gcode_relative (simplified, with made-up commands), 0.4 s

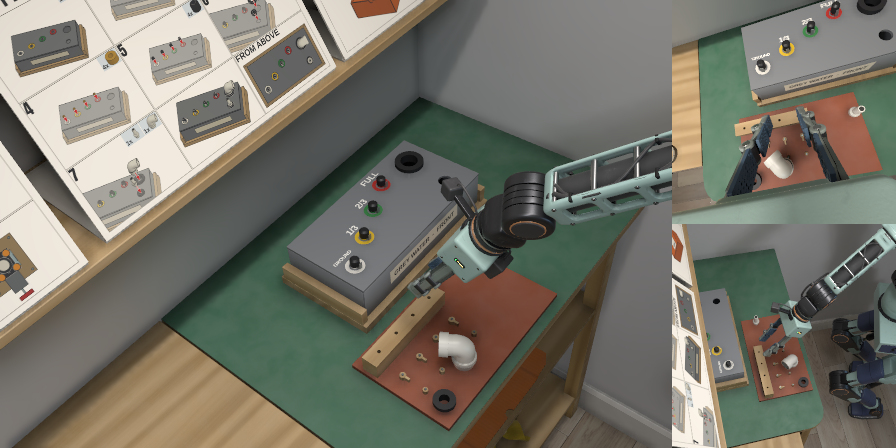R 493 266 937, 50 19 -84, 36 -93 0, 44. Base. Camera -160 704 1871, 64 -28 -71, -49 -87 -10

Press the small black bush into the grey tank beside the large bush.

G91 G1 X-92.9 Y47.3 Z-8.8
